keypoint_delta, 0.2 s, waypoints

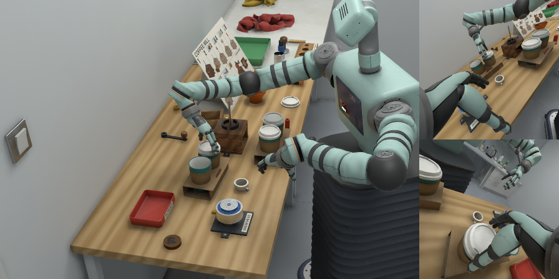R -73 1055 1629, 11 99 6, 54 0 -84, 81, tips 13 -9 104, 18 89 104, 3 89 105. L 145 1020 1391, 18 94 29, 84 0 -54, 81, tips 12 11 103, 18 -89 104, 3 -90 105. Base. Camera 1182, -3 54 84, 100 6 0

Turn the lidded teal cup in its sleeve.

R500500500505500492495500508t500508501i500491501m500495500 L500500500500500500500500500t500500500i500499500m500499500 B500500500
